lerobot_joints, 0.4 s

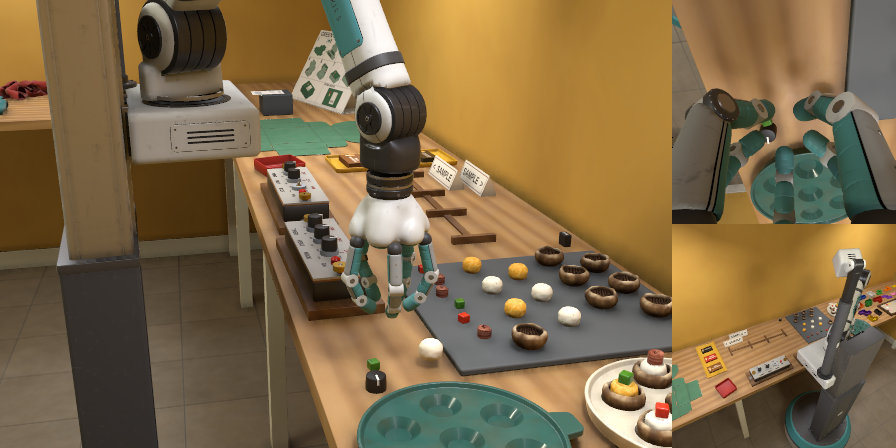R joints 61 34 118 2 28 2, 280 -398 98, 1 1 -100, 43 -90 0, 37, tips 0 -27 146, 25 -8 147, 16 22 146, -15 22 146, -26 -8 146. Torso joints 771. Base. Camera -33 -1287 528, 25 91 -32, 96 -26 -1
{"j1.pos": 61.4, "j2.pos": 34.2, "j3.pos": 117.8, "j4.pos": 1.6, "j5.pos": 28.2, "j6.pos": 1.7, "grip.pos": 24, "thumb_x.pos": 0.0, "thumb_y.pos": -26.6, "thumb_z.pos": 146.2, "index_x.pos": 25.4, "index_y.pos": -7.8, "index_z.pos": 146.7, "middle_x.pos": 15.6, "middle_y.pos": 21.5, "middle_z.pos": 146.2, "ring_x.pos": -15.3, "ring_y.pos": 21.8, "ring_z.pos": 146.1, "little_x.pos": -25.6, "little_y.pos": -7.8, "little_z.pos": 146.3, "t1.pos": 771.5, "forward.pos": 0.0, "left.pos": 0.0, "turn_left.pos": 0.0}

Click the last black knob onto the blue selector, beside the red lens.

{"j1.pos": 67.9, "j2.pos": 43.6, "j3.pos": 108.7, "j4.pos": 0.4, "j5.pos": 27.8, "j6.pos": -1.9, "grip.pos": 23, "thumb_x.pos": 0.0, "thumb_y.pos": -26.7, "thumb_z.pos": 146.2, "index_x.pos": 25.0, "index_y.pos": -7.9, "index_z.pos": 146.4, "middle_x.pos": 15.8, "middle_y.pos": 21.5, "middle_z.pos": 146.2, "ring_x.pos": -15.2, "ring_y.pos": 21.7, "ring_z.pos": 146.0, "little_x.pos": -25.4, "little_y.pos": -7.7, "little_z.pos": 146.4, "t1.pos": 771.5, "forward.pos": -0.1, "left.pos": 0.1, "turn_left.pos": 0.0}
